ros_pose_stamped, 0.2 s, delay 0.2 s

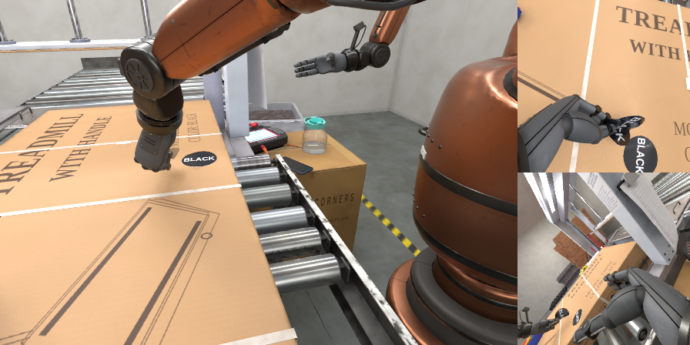R 517 -101 1037, 9 100 2, 96 -8 -26, 81, tips 13 -10 103, 18 89 104, 3 90 105, -11 90 102. L 600 383 929, 39 -74 -54, -18 -64 75, 0, tips 14 -36 104, 20 -44 106, 5 -39 103, -8 -36 47. Camera 171 733 1161, 47 -75 -46, -85 -53 -1
right_pose: {position: {x: 0.5173, y: -0.1009, z: 1.0372}, orientation: {x: -0.575, y: -0.401, z: -0.458, w: 0.547}}
right_gripper: {position: 0.0806}
right_thumb: {thumb_x: 0.0125, thumb_y: -0.0103, thumb_z: 0.1033}
right_index: {index_x: 0.0178, index_y: 0.0890, index_z: 0.1043}
right_middle: {middle_x: 0.0033, middle_y: 0.0896, middle_z: 0.1053}
right_ring: {ring_x: -0.0106, ring_y: 0.0899, ring_z: 0.1022}
left_pose: {position: {x: 0.6000, y: 0.3827, z: 0.9289}, orientation: {x: 0.878, y: 0.003, z: 0.220, w: 0.424}}
left_gripper: {position: 0.0000}
left_thumb: {thumb_x: 0.0139, thumb_y: -0.0361, thumb_z: 0.1039}
left_index: {index_x: 0.0200, index_y: -0.0436, index_z: 0.1056}
left_middle: {middle_x: 0.0053, middle_y: -0.0394, middle_z: 0.1034}
left_ring: {ring_x: -0.0083, ring_y: -0.0357, ring_z: 0.0473}

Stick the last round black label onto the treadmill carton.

right_pose: {position: {x: 0.5173, y: -0.1010, z: 1.0372}, orientation: {x: -0.574, y: -0.401, z: -0.459, w: 0.547}}
left_pose: {position: {x: 0.5990, y: 0.3808, z: 0.9120}, orientation: {x: 0.920, y: 0.026, z: 0.217, w: 0.324}}
left_gripper: {position: 0.0092}
left_thumb: {thumb_x: 0.0131, thumb_y: -0.0235, thumb_z: 0.1040}
left_index: {index_x: 0.0204, index_y: -0.0548, index_z: 0.1055}
left_middle: {middle_x: 0.0058, middle_y: -0.0513, middle_z: 0.1040}
left_ring: {ring_x: -0.0082, ring_y: -0.0353, ring_z: 0.0493}
